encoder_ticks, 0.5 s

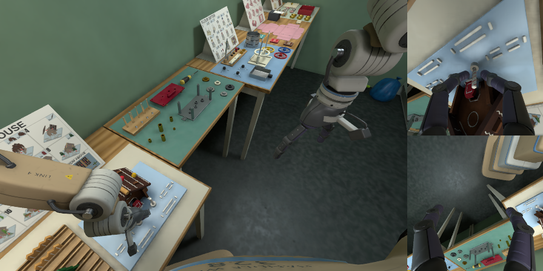R joints 133 53 -121 132 -77 22 68, 295 -332 311, 0 0 -100, -11 99 0, 123, tips 0 -70 146, 0 70 147. L joints 81 8 -127 109 -59 -35 113, 313 147 48, 26 2 -97, -23 97 -5, 20, tips 0 18 146, 0 -19 147. Torso joints 658. Base. Camera 91 -22 673, 63 -17 -76, -26 -97 0
3565,2651,676,3548,1166,2295,2821,123,0,-70,146,0,70,147,2971,2138,602,3285,1377,1652,3333,20,0,18,146,0,-19,147,658,0,0,2048

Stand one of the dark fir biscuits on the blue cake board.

3565,2651,676,3549,1166,2295,2821,123,0,-70,146,0,70,147,3003,2143,623,3327,1340,1669,3372,21,0,19,146,0,-18,146,658,0,0,2048
